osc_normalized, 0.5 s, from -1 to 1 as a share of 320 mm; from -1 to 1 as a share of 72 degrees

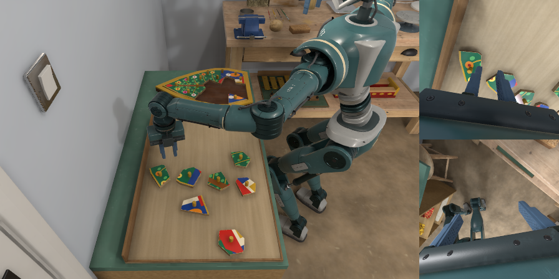R 356 -323 290, 0 0 -100, 0 -100 0, 110. L 287 666 88, 0 0 -100, -52 -86 0, 28. Base. Camera -256 1040 801, 49 -51 -71, -73 -69 0

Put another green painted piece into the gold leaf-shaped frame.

[0.000, 0.000, 0.000, 0.000, 0.000, 0.000, -1.00, -0.044, 0.160, -0.014, -0.002, 0.000, 0.006, 0.49, 0.000, 0.000, 0.000]
